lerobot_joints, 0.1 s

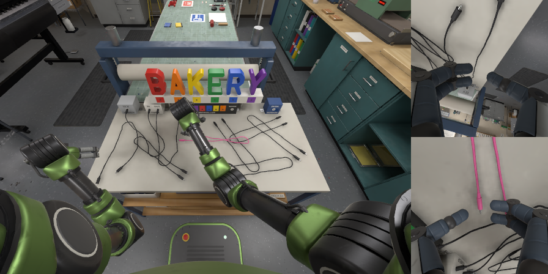R joints -34 32 84 -27 -85 -135, 614 88 37, 2 6 -100, -97 25 0, 32, tips 0 -25 130, 12 24 130, -12 24 130. L joints 43 7 134 -11 -104 -120, 424 488 110, 48 -12 -87, -10 98 -19, 21, tips 0 20 130, 12 -18 131, -12 -18 131. Torso joints 522. Base. Head 0 55. Camera 106 2 697, 57 0 -82, 0 -100 0
{"right_j1.pos": -34.1, "right_j2.pos": 32.0, "right_j3.pos": 83.8, "right_j4.pos": -26.8, "right_j5.pos": -85.0, "right_j6.pos": -135.3, "right_grip.pos": 26, "right_thumb_x.pos": 0.0, "right_thumb_y.pos": -25.4, "right_thumb_z.pos": 129.5, "right_index_x.pos": 11.5, "right_index_y.pos": 23.6, "right_index_z.pos": 130.3, "right_middle_x.pos": -11.5, "right_middle_y.pos": 24.2, "right_middle_z.pos": 130.4, "left_j1.pos": 42.8, "left_j2.pos": 7.0, "left_j3.pos": 134.0, "left_j4.pos": -11.1, "left_j5.pos": -103.7, "left_j6.pos": -120.5, "left_grip.pos": 16, "left_thumb_x.pos": 0.0, "left_thumb_y.pos": 19.6, "left_thumb_z.pos": 129.5, "left_index_x.pos": 11.5, "left_index_y.pos": -18.2, "left_index_z.pos": 130.7, "left_middle_x.pos": -11.5, "left_middle_y.pos": -18.1, "left_middle_z.pos": 130.8, "t1.pos": 522.0, "forward.pos": 0.0, "left.pos": 0.0, "turn_left.pos": 0.0, "pan.pos": -0.1, "tilt.pos": 55.0}

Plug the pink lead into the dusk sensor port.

{"right_j1.pos": -34.1, "right_j2.pos": 31.9, "right_j3.pos": 84.1, "right_j4.pos": -26.8, "right_j5.pos": -85.2, "right_j6.pos": -135.4, "right_grip.pos": 25, "right_thumb_x.pos": 0.0, "right_thumb_y.pos": -25.4, "right_thumb_z.pos": 129.4, "right_index_x.pos": 11.5, "right_index_y.pos": 23.7, "right_index_z.pos": 130.2, "right_middle_x.pos": -11.5, "right_middle_y.pos": 24.5, "right_middle_z.pos": 130.4, "left_j1.pos": 42.8, "left_j2.pos": 7.0, "left_j3.pos": 134.1, "left_j4.pos": -11.0, "left_j5.pos": -103.8, "left_j6.pos": -120.5, "left_grip.pos": 16, "left_thumb_x.pos": 0.0, "left_thumb_y.pos": 19.5, "left_thumb_z.pos": 129.6, "left_index_x.pos": 11.5, "left_index_y.pos": -17.9, "left_index_z.pos": 130.6, "left_middle_x.pos": -11.5, "left_middle_y.pos": -18.8, "left_middle_z.pos": 130.6, "t1.pos": 515.0, "forward.pos": 0.0, "left.pos": 0.0, "turn_left.pos": 0.0, "pan.pos": 0.0, "tilt.pos": 55.0}
